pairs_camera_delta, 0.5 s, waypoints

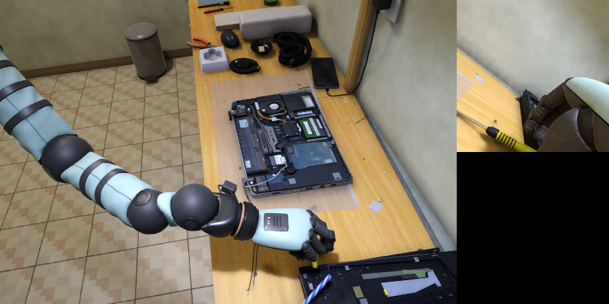R 154 174 605, 55 65 53, 83 -35 -43, 25, tips 15 27 124, 22 67 125, 5 67 125, -11 40 66, -27 38 60. Base. Camera 610, -8 -68 -73

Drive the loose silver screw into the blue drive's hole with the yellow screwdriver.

position x=+7 y=+8 z=+6 grip=+1 thumb thumb_x=+0 thumb_y=-1 thumb_z=+0 index index_x=+0 index_y=+0 index_z=+0 middle middle_x=+0 middle_y=+0 middle_z=+0 ring ring_x=+0 ring_y=+0 ring_z=+0 little little_x=+0 little_y=+0 little_z=+0 | base forward=+0 left=-1 turn_left=+0.0
